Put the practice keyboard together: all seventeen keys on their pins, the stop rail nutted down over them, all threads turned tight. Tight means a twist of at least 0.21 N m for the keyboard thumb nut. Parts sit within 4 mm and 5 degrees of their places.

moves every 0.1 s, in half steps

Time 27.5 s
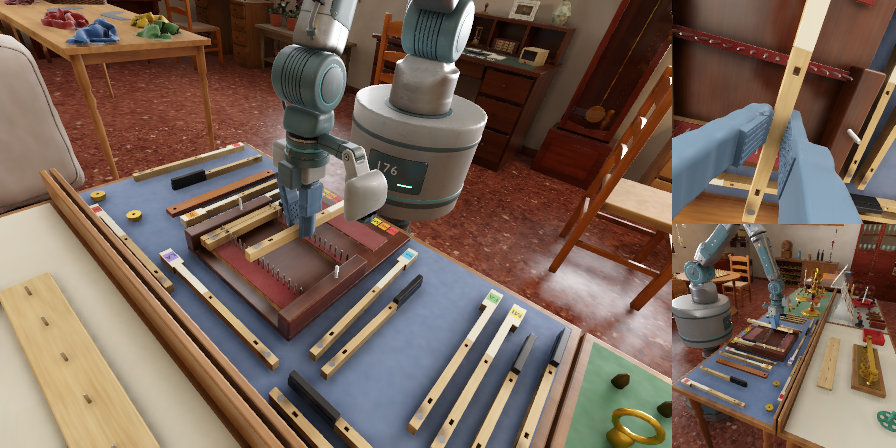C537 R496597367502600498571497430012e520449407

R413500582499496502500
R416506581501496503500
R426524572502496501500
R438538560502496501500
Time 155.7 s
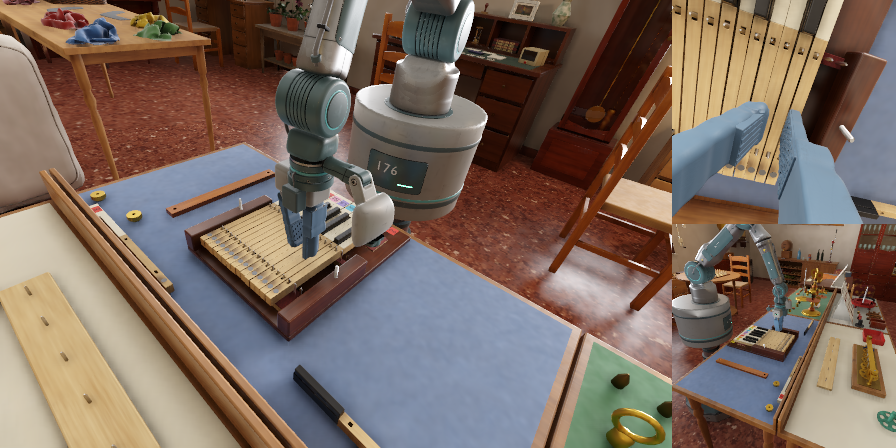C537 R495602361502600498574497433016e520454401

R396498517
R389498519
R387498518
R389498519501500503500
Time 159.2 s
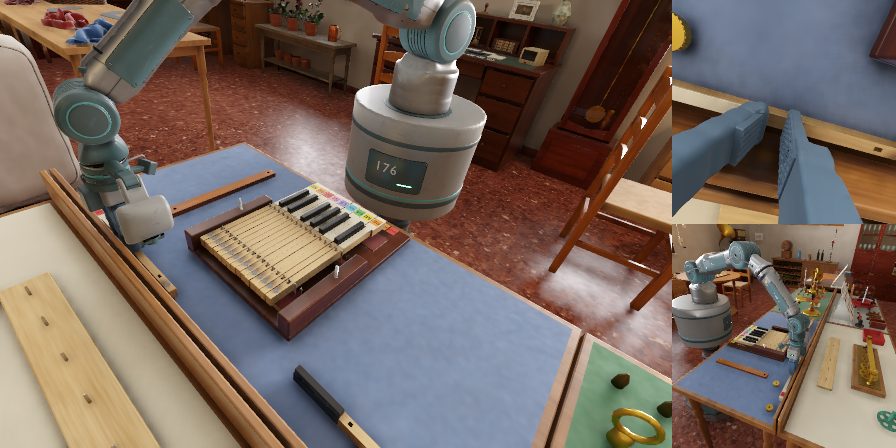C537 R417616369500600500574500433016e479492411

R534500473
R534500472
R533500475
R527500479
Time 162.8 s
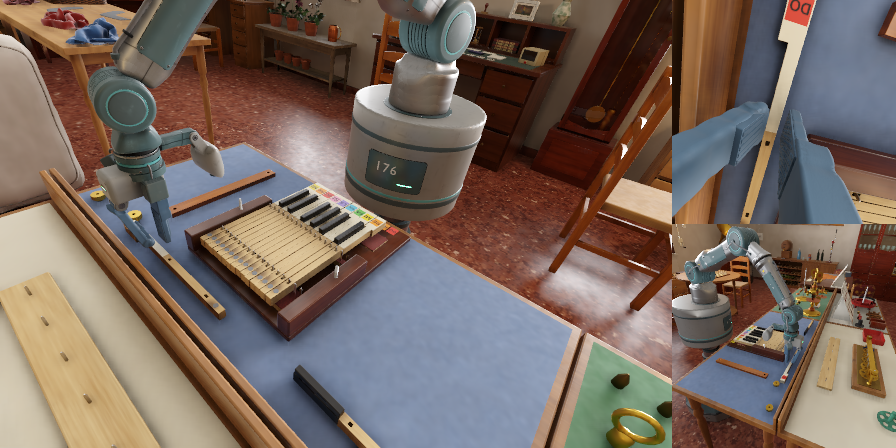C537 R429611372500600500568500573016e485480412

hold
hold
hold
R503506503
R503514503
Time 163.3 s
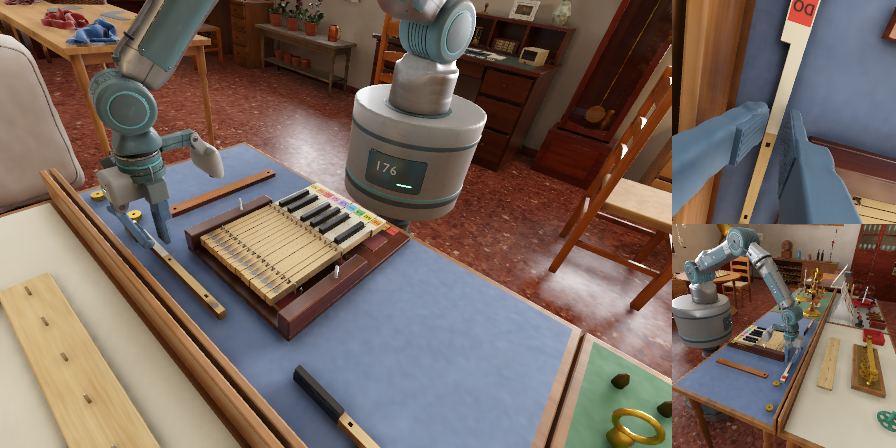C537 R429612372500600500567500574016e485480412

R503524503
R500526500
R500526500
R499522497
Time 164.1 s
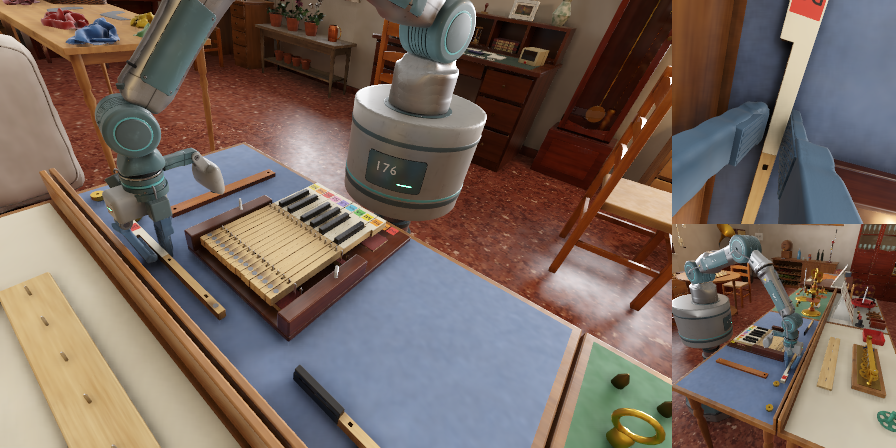C537 R428620372500600500567500574016e482486410

hold
hold
R502498501500500500484
hold
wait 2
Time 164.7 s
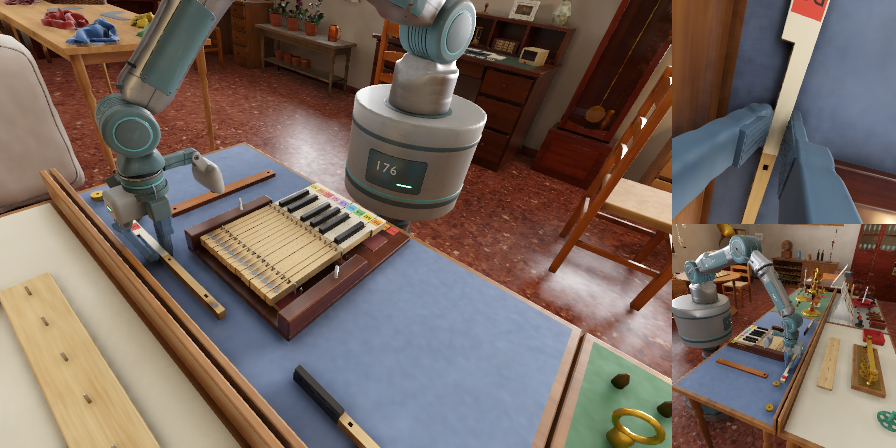C537 R428620372500600500567500574012e482487410

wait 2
R502490501
R504478502
R505452502
R510426502500504500500
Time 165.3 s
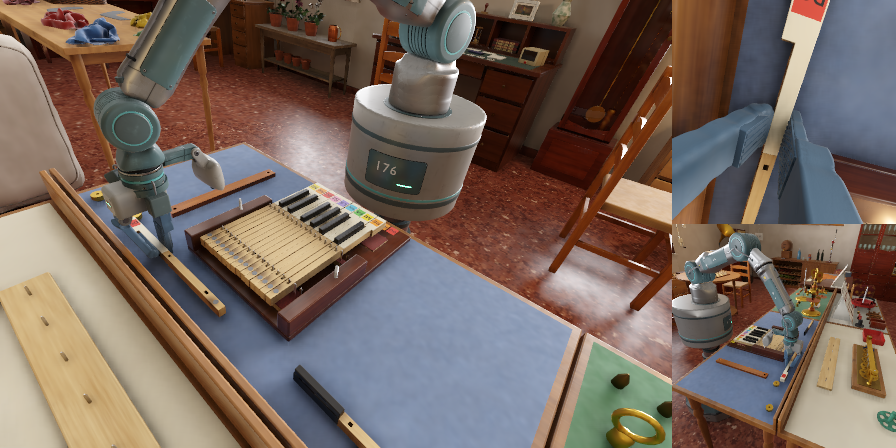C537 R429617372500600500567500574012e483483411

R526408501500512500500
R550408500500524500500
R581426499501536498500
R600448501501546498500
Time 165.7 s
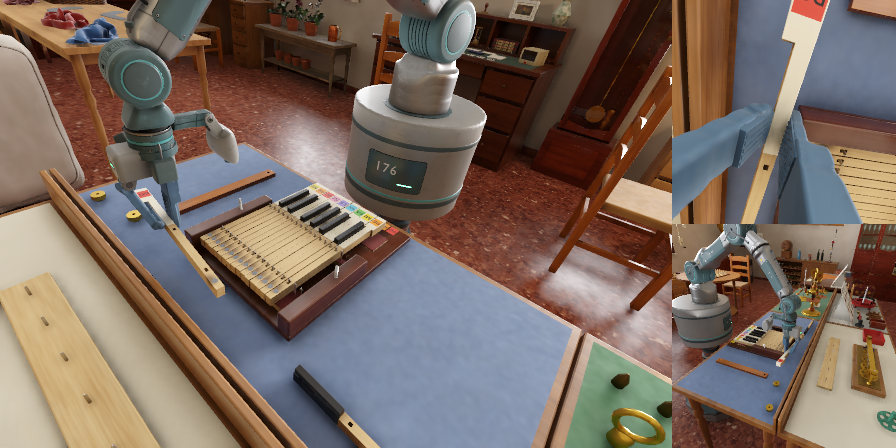C537 R437600372500600500578500563012e492468413

R612474499501550498500
R616488501499552497500
R618496500500554496500
R618496500500554496500
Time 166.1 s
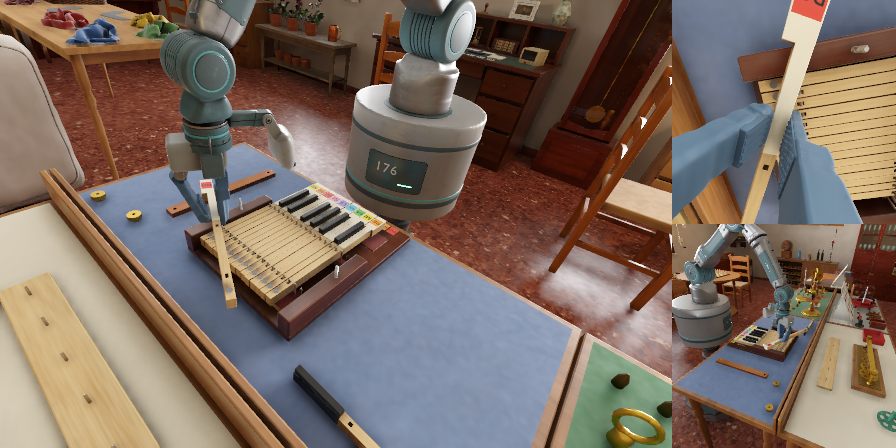C537 R460597372500600500595500531012e503457412

R618498500499554497500
R618498500499554497500
R617498502499554497500
R616496499499554497500
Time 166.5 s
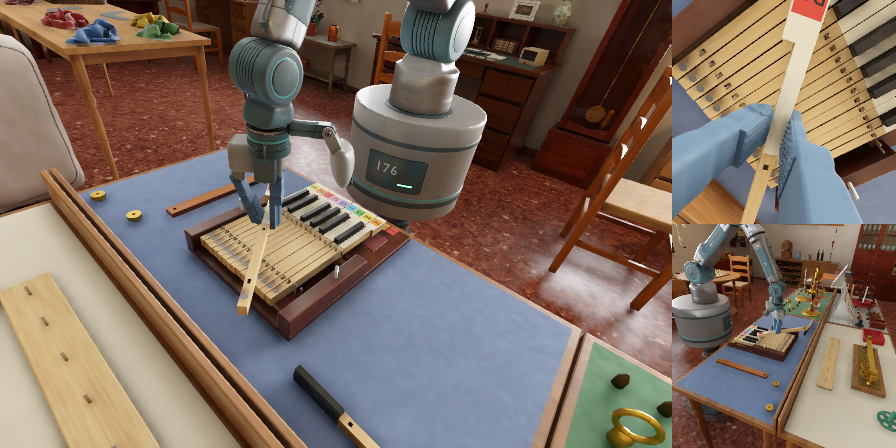C537 R483597372501600500600499494012e514450410

R618498500499554497500
R618498500499554497500
R616502499499554497500
R614508500499552497500
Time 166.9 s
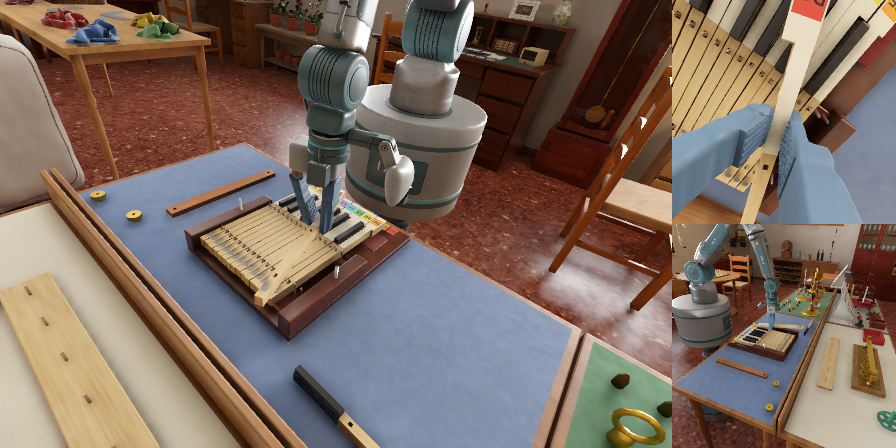C537 R506597372501600499590499457012e526446407

R600524501499546497500
R582538501499538497500
R552536501499526497500
R526522501498514499500
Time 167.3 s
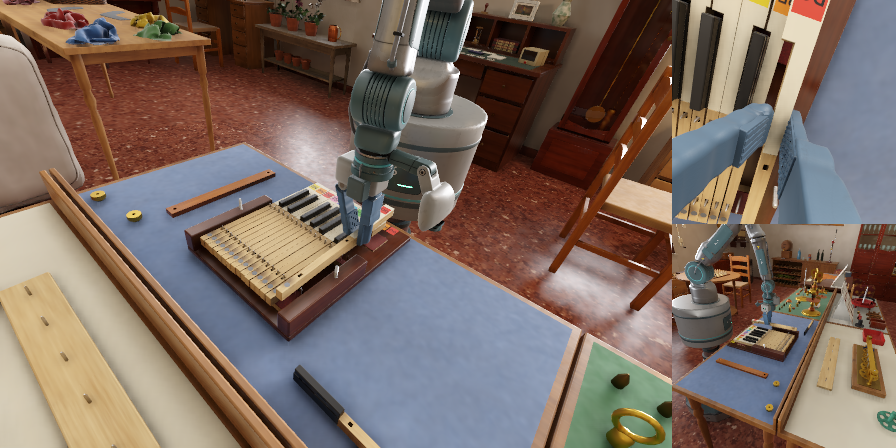C537 R523603372502600499576498434012e533448401

R508508501
R504502502
hold
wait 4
R498498504
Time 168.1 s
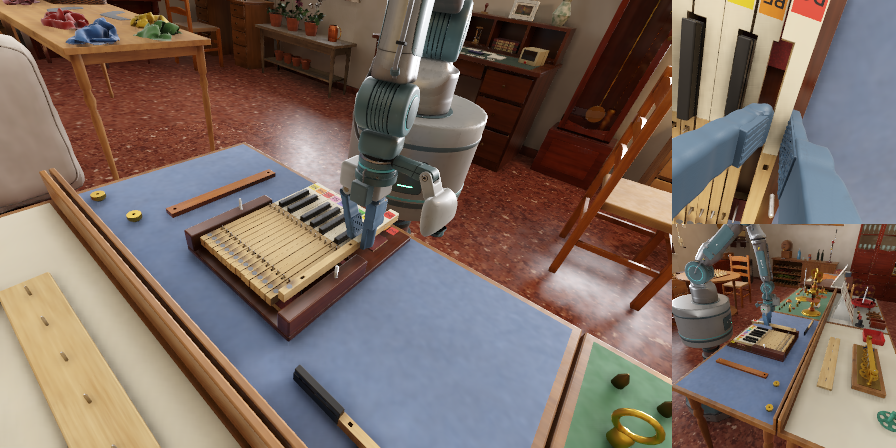C537 R524605371502600498574497433012e533449399

hold
hold
hold
R500502500
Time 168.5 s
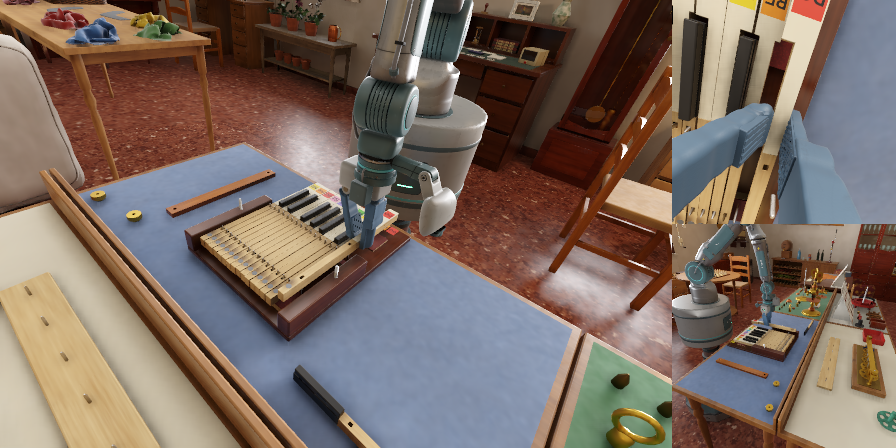C537 R524605372502600498574497433012e533449400

R502508501
R502512501
R501512503
R499512502
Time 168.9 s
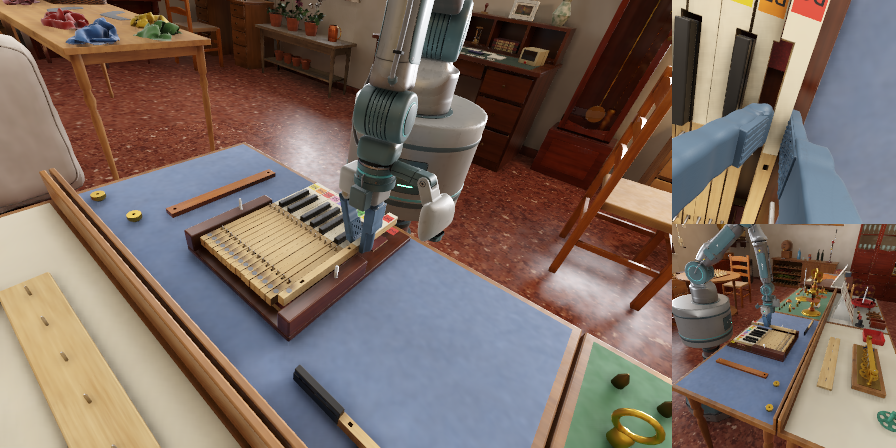C537 R524607372502600498574497433012e533451398

R499514502
R500514500
R502512501
R502506501
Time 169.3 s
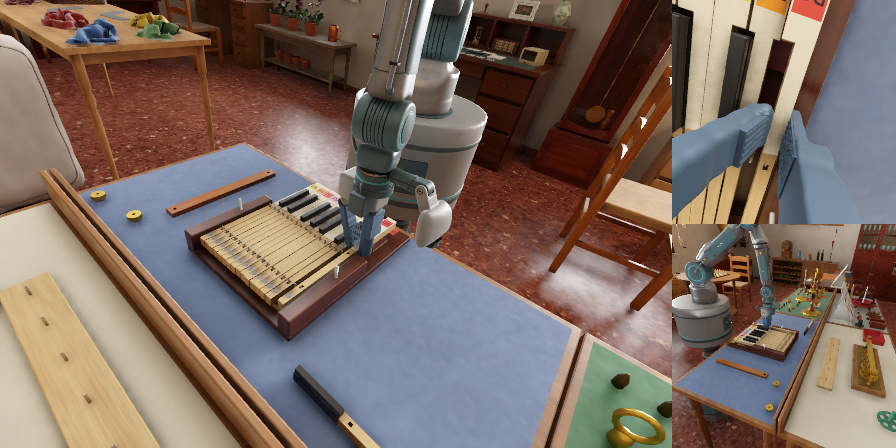C537 R524611372502600498574497433012e532454396

hold
hold
R499498502501500498510
R499498502501500498505
hold
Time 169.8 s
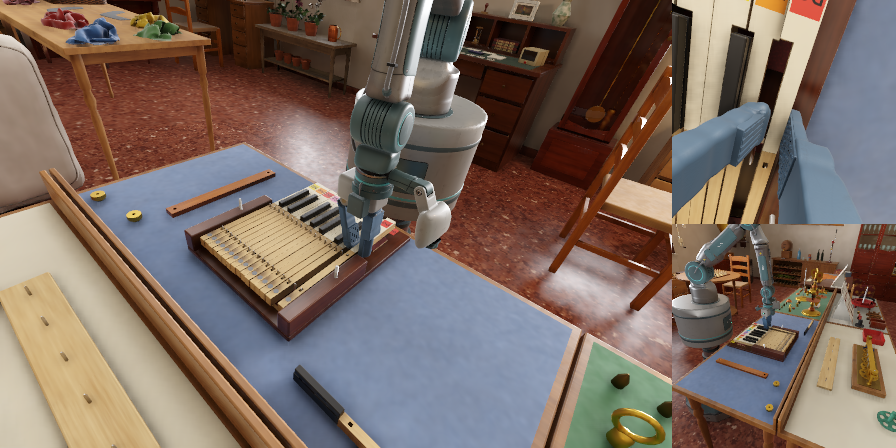C537 R524611372503600499574497433017e531454395

hold
hold
hold
hold
R502490501
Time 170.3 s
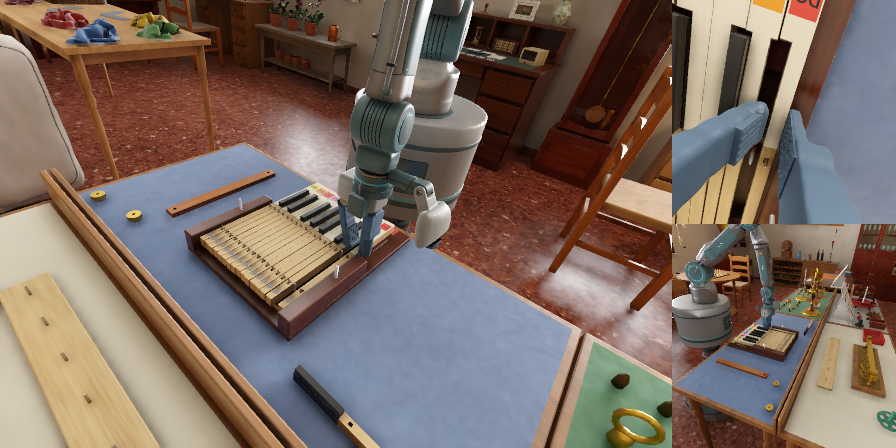C537 R524611372503600499574497433016e531454395

R503478499
R503456497
R501440494500496500500
R496442479499484502500
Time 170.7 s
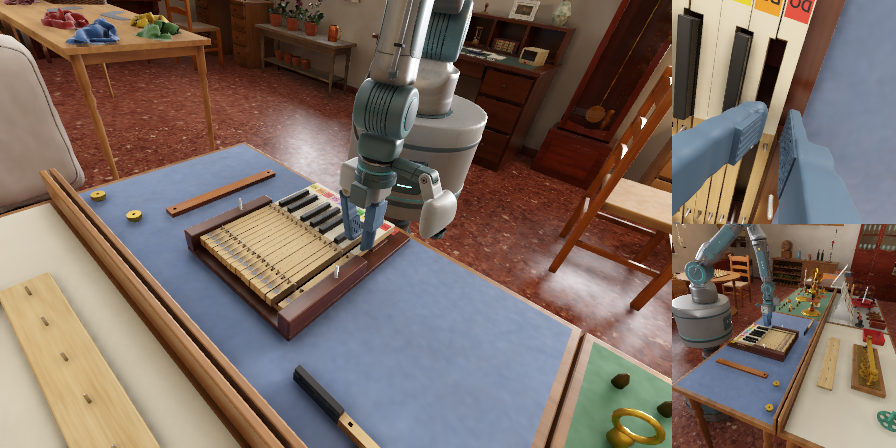C537 R524604371503600499574497433017e534449400

R492458459500472500500
R485480430500454500500
R480492408500440500500
R478498396501430503500
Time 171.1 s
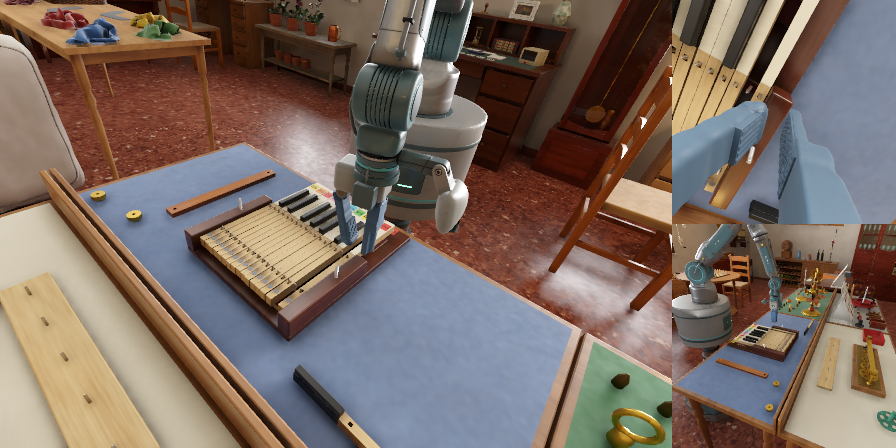C537 R522598361503600499588497452017e535449399

R477498394499428502500
R477498394499428502500
R477498394499428502500
R477500394499428502500
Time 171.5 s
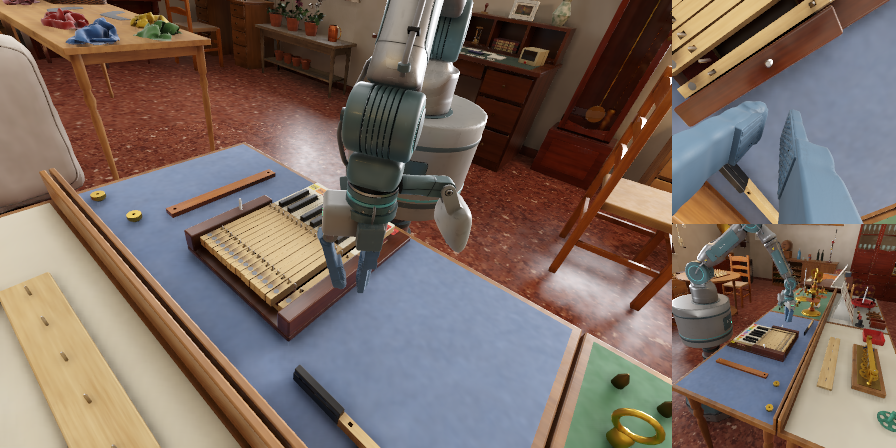C537 R517598336502600501600498507017e534458391

R477504394497428501500
R476520395497430501500
R478536401497434503500
R482552413497442503500
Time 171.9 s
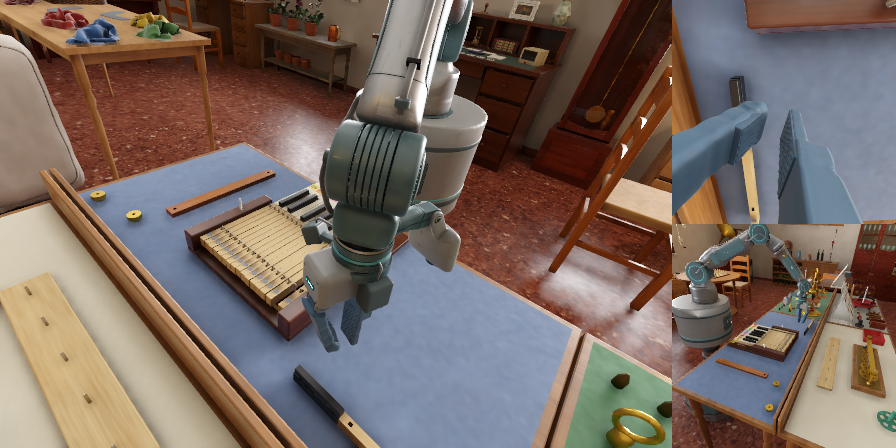C537 R512602315501600501585499553017e533472381

R483554429497452501500
R489540456497468501500
R494522478497484501500
R499506493497494501500
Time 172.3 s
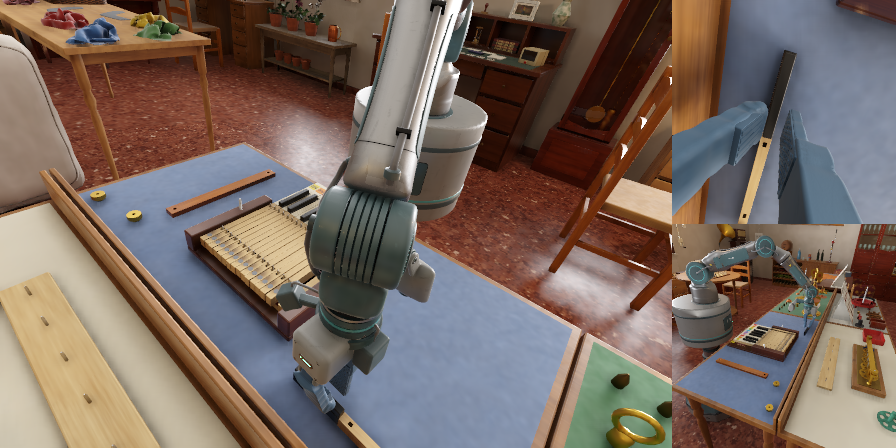C537 R510611305500600501570499572017e532485375

hold
hold
hold
R499506502
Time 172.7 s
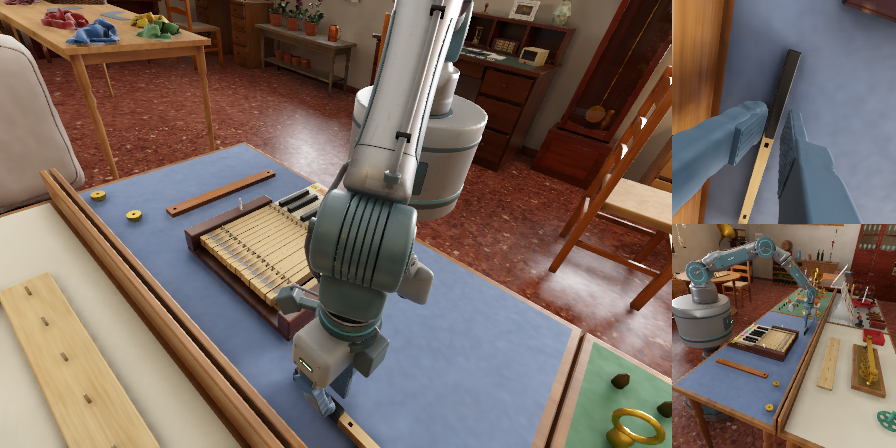C537 R510612304500600500569500573017e532486375

R499514502
R499522502
R500522500
R498518499
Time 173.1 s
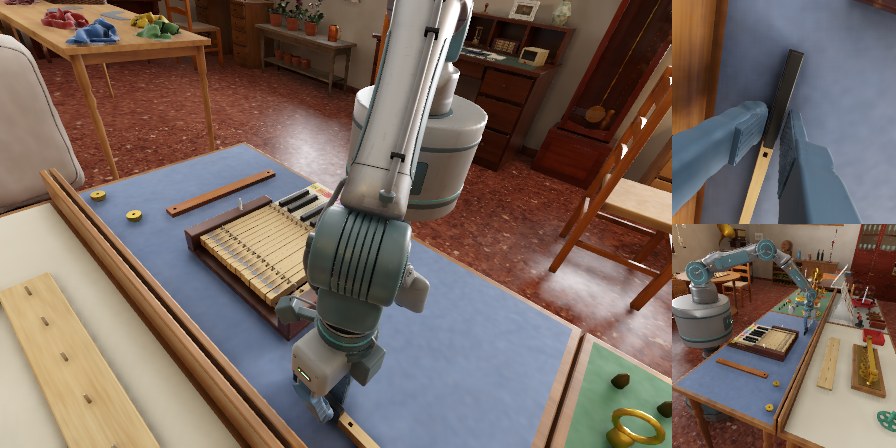C537 R510616304500600500569500573017e531489373

R496510498
R497506501
hold
hold
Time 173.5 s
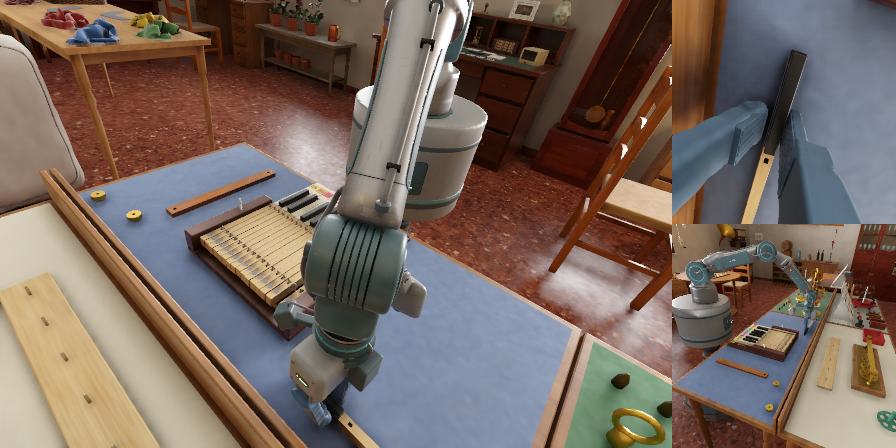C537 R509618304500600500569500573017e531490373

hold
hold
R499498502
R499498502500500500483
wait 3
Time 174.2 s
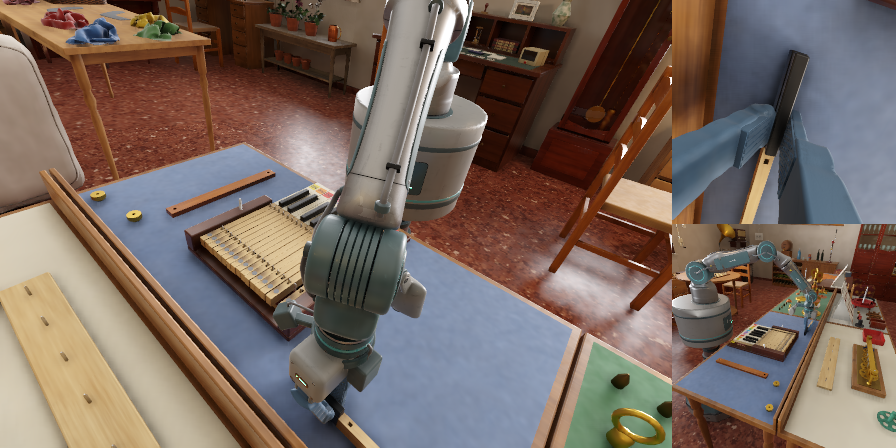C537 R509618304500600500569500573010e531491373

hold
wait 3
R501490503500502500500
R503478508500506500500
R505452524500514500500
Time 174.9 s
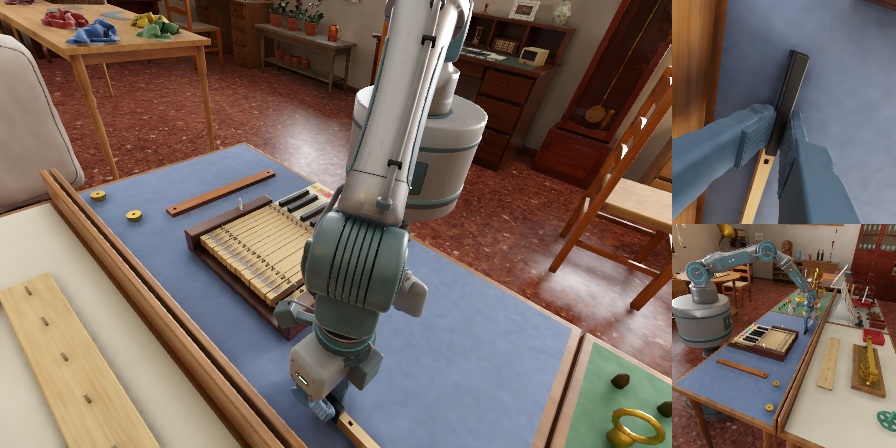C537 R509616304500600500570500572010e531489373

R508432545501526498500
R510418566501538498500
R513420580502548496500
R517436591502556495500
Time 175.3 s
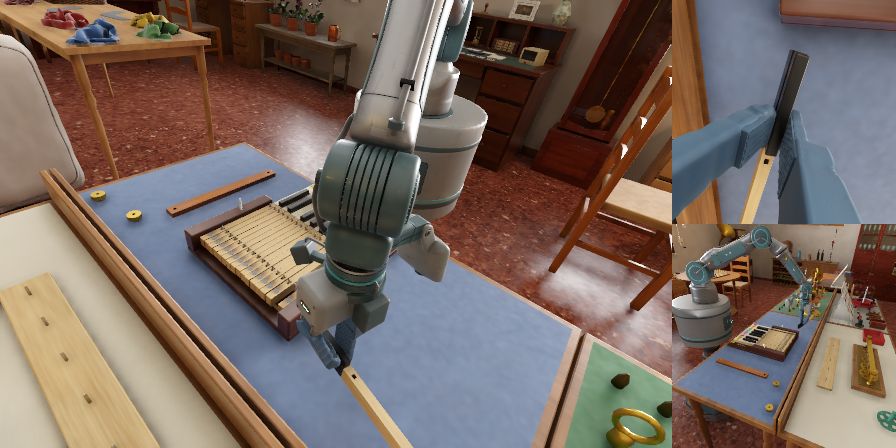C537 R511604313500600500582500557010e532472381

R518456598502560495500
R518478602502560495500
R516490601502562495500
R516496601502562495500
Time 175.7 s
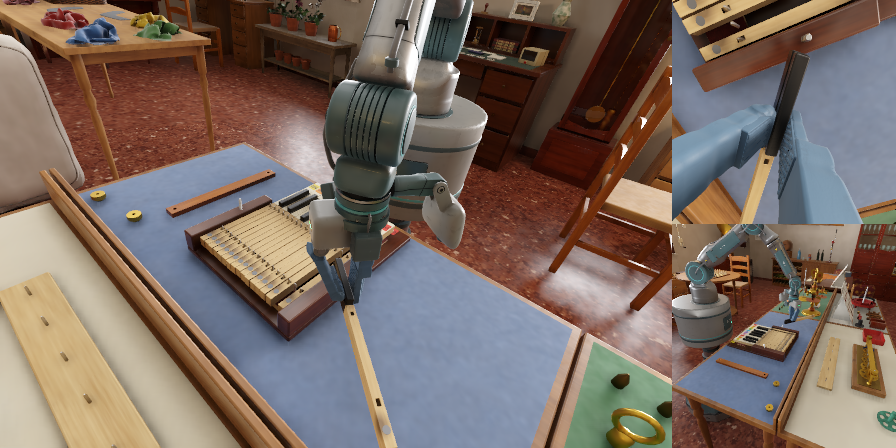C537 R514597335504600500599496513010e533458391

R519498600502562496500
R519498600500560496500
R519498600500560496500
R518498598500560496500
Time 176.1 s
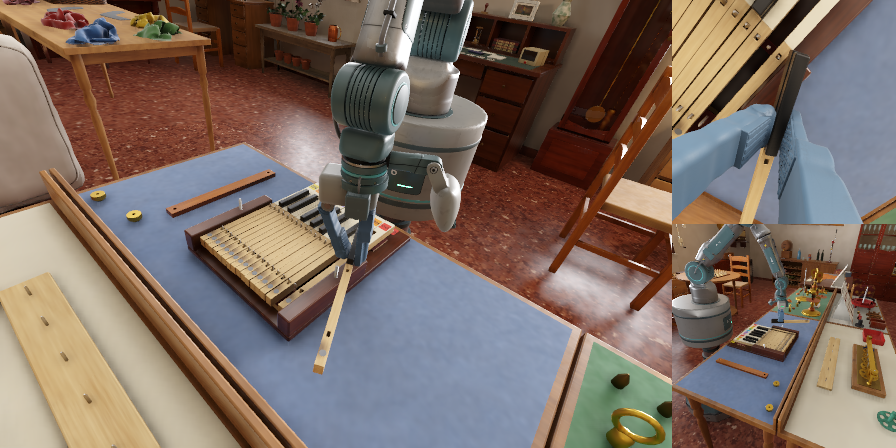C537 R518597354507600498595493471010e532449400

R517500595499560497500
R515514585499552497500
R512526571499544497500
R507528544499528497500
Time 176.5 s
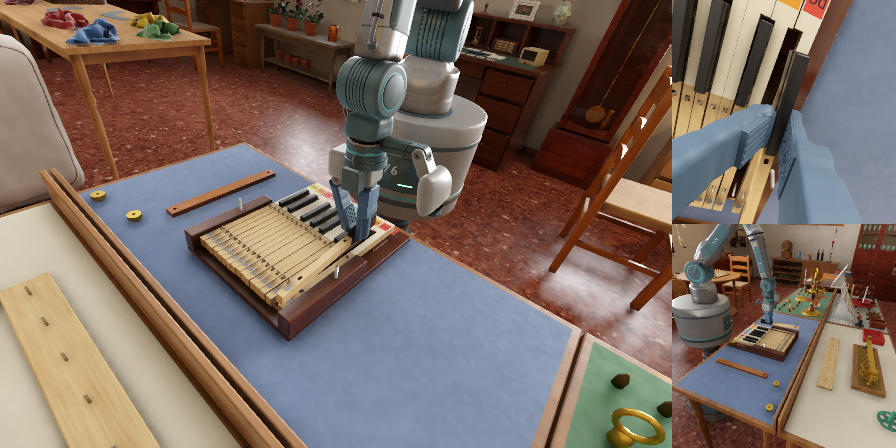C537 R521599371507600494578491438010e531446405

R505520524500514500500
R502508510
R502502505
hold
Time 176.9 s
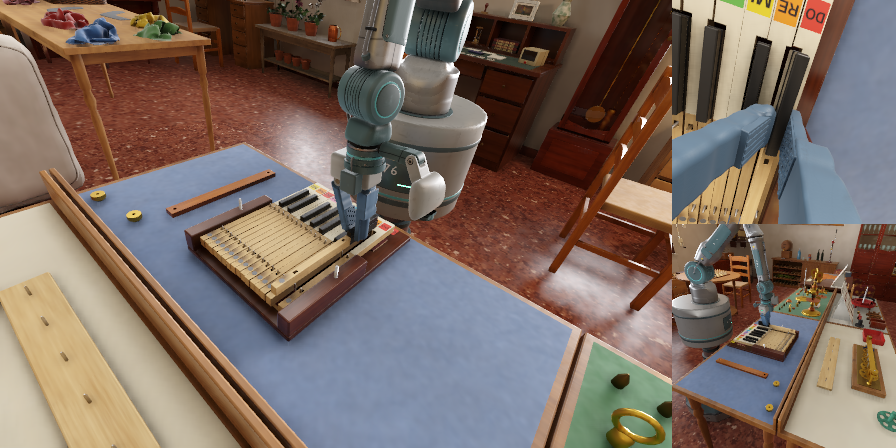C537 R521602374507600494573491433010e529447404

hold
hold
R502504501
R503508499
R503512499
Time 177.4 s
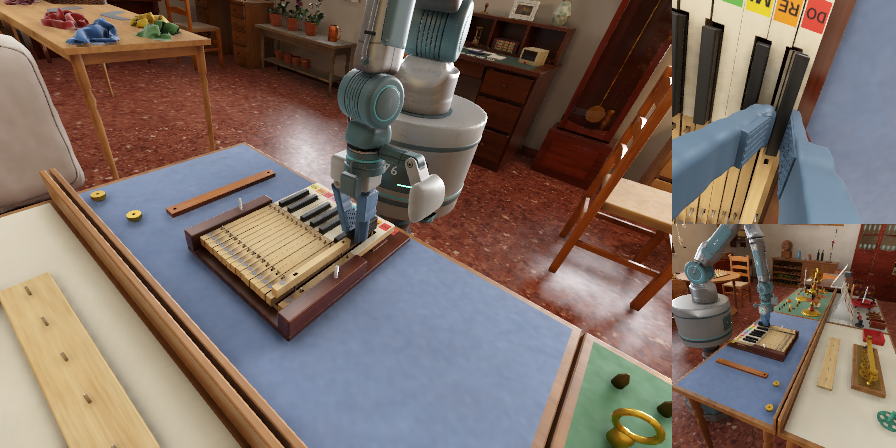C537 R521604374507600494574491433010e529448403

R502512501
R501514503
R501514503
R501514503
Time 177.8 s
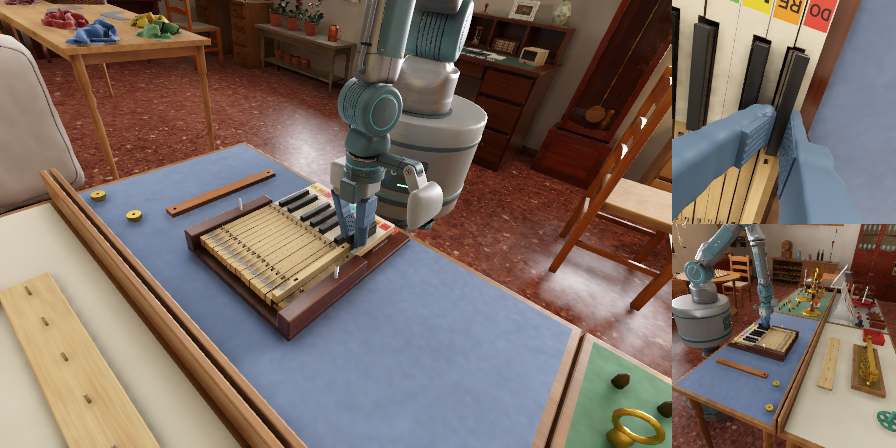C537 R521607374507600494574491433010e528450401

R502512501
R502508501
hold
hold
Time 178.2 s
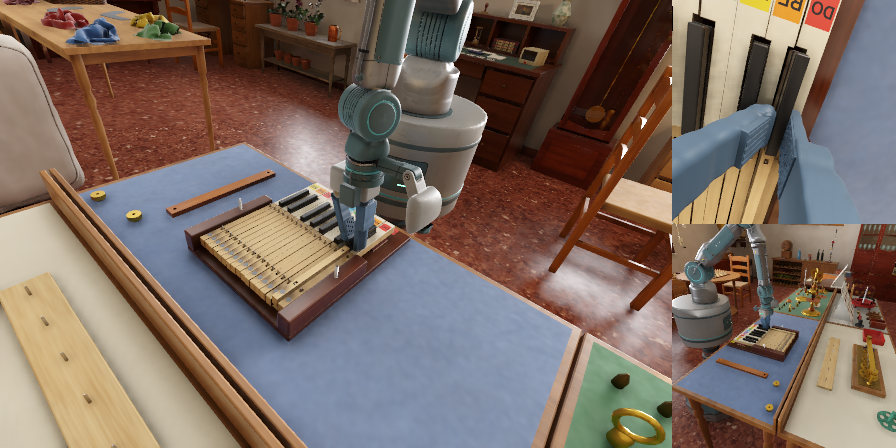C537 R521609374507600494574491433010e527452399

hold
R499498502500500500510
R499498502500500500504
hold
hold
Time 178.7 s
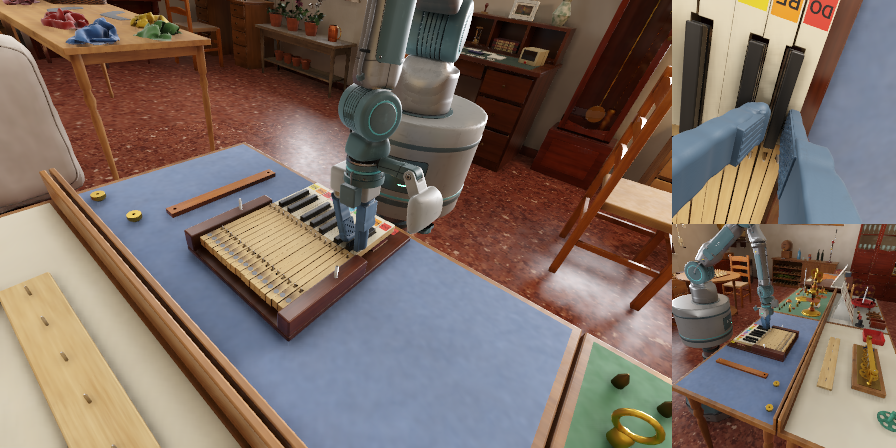C537 R522608374507600494574491433013e528452399

R498500504
hold
hold
hold
hold
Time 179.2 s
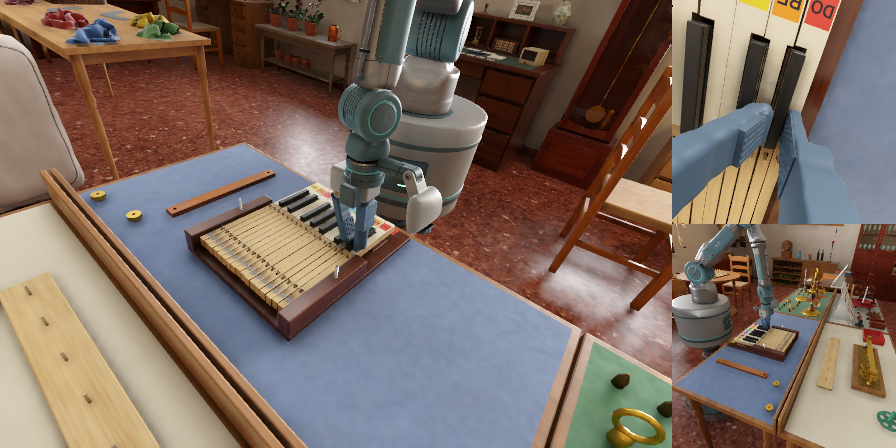C537 R522608374507600494574491433012e528452399

R501490503
R502480501
R501470503
R498466505498500499522
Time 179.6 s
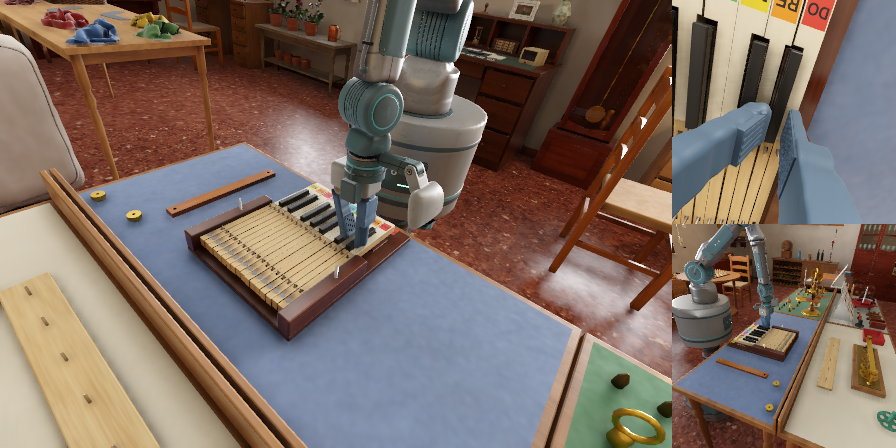C537 R522605374507600494574491433014e529449401

R482476516
R464490528
R443500545501500498500
R425500556
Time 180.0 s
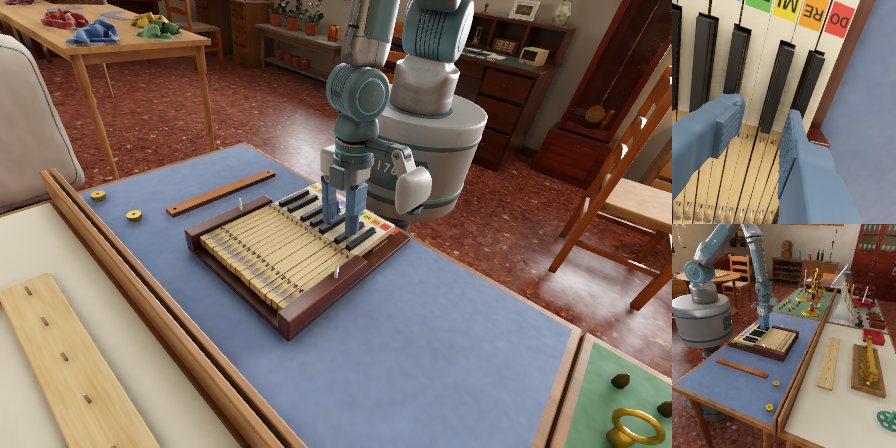C537 R515603378508599493574490433036e524447407

R414498565
R411498568
R410500570500500500500
R410500570
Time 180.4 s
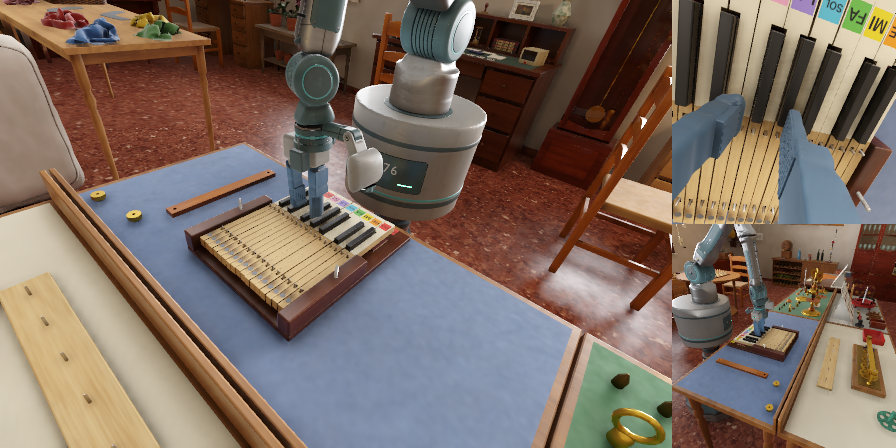C537 R497602391509599493573489433036e512447416

R411500568
R413500569499500502500
R411500568
R411498568500500500500
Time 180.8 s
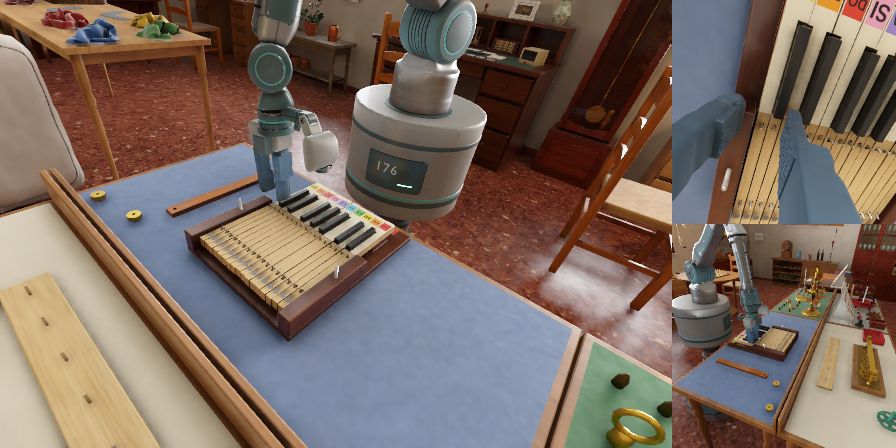C537 R479603405509599491573487433036e500449428

R411498568
R411500568
R412508566
R415520563
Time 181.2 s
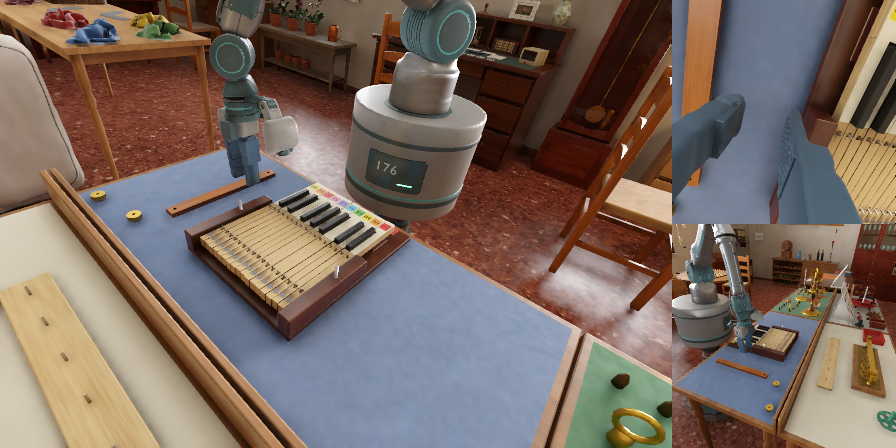C537 R461603418510599491573487433036e491452438

R427536555500500500500
R441544544
R464536528
R483520514
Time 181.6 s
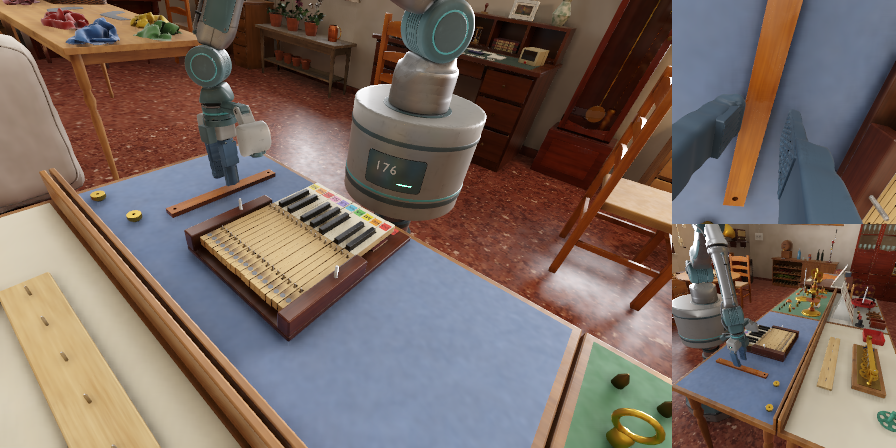C537 R448611427511599491573486433036e482461444

R496506505
hold
hold
hold
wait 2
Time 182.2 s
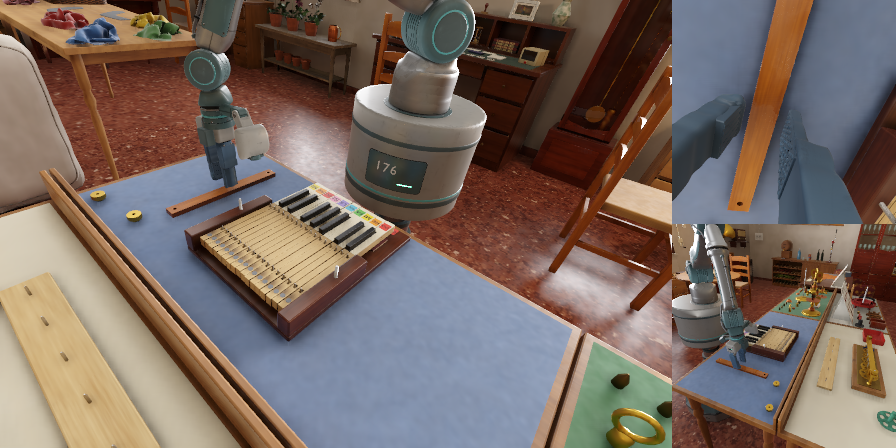C537 R447613427510599491573487433036e481462444

R504496500
hold
hold
hold
R502508501
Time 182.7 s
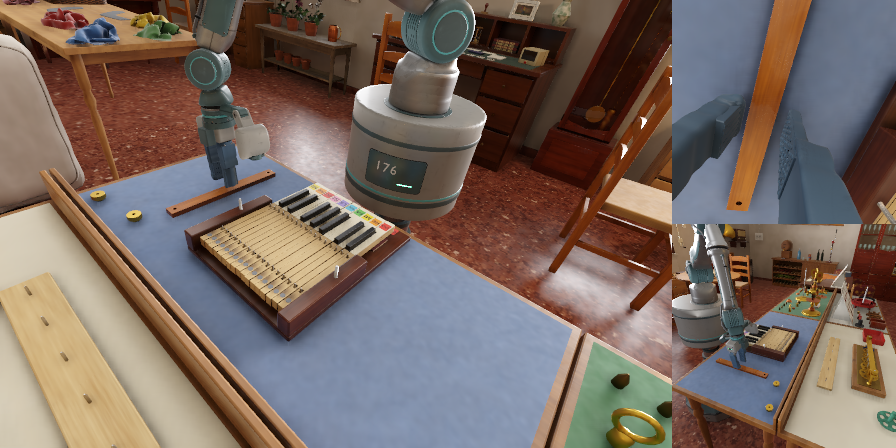C537 R448612427510599491573487433036e481462444

R502518501
R502526501
R500524500
R499522502
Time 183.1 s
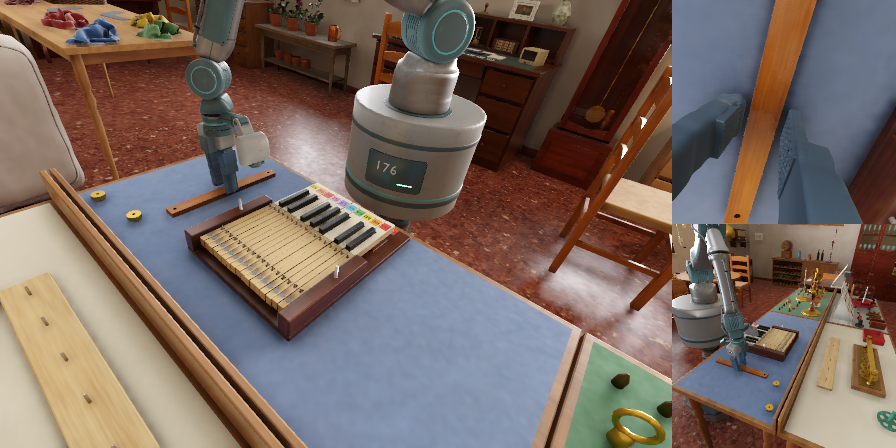C537 R448617427510599491573487433036e478466443

R498516505
R498510505
R499506502
hold
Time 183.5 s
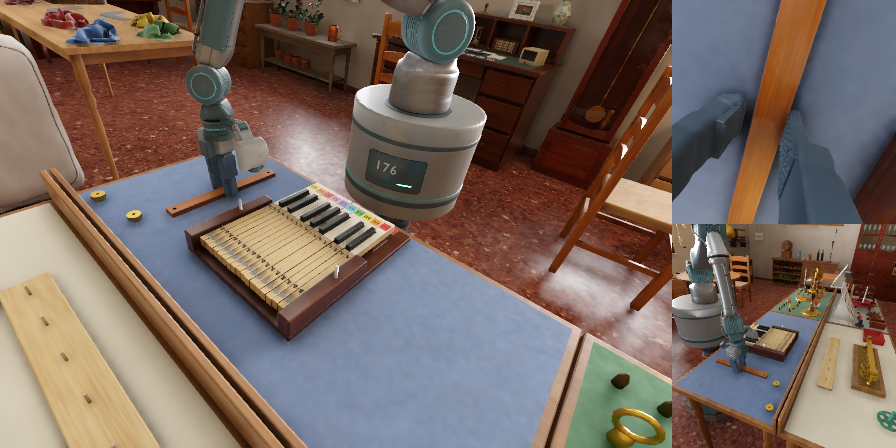C537 R447620428510599491573487433035e477468443

hold
R502502501500500500465
hold
hold
